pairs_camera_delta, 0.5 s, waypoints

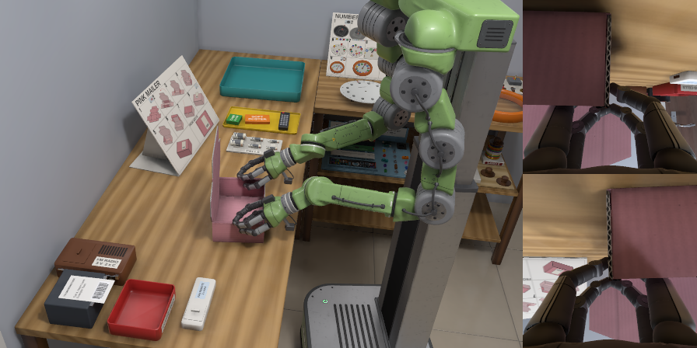R -57 15 1742, -87 41 29, -1 56 -83, 3, tips 17 -5 145, 18 14 145, -18 6 145, -18 -3 146. L -62 148 1549, -87 40 30, -2 57 -82, 3, tips 17 4 145, 18 -15 145, -18 -3 145, -18 6 145. Base. Camera 1070, 3 -82 -57

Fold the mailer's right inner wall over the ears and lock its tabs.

R: position x=-2 y=+1 z=+2 rotation rx=+0.4 ry=+1.0 rz=-0.9 grip=+4 thumb thumb_x=+0 thumb_y=-3 thumb_z=+0 index index_x=+0 index_y=+1 index_z=+0 middle middle_x=+0 middle_y=+2 middle_z=+0 ring ring_x=+0 ring_y=-3 ring_z=+0 | L: position x=-2 y=+0 z=+3 rotation rx=+0.1 ry=-0.1 rz=+0.1 grip=+4 thumb thumb_x=+0 thumb_y=+3 thumb_z=+1 index index_x=+0 index_y=-2 index_z=+0 middle middle_x=+0 middle_y=-1 middle_z=+0 ring ring_x=+0 ring_y=+3 ring_z=+0 | base forward=+0 left=+0 turn_left=+0.0
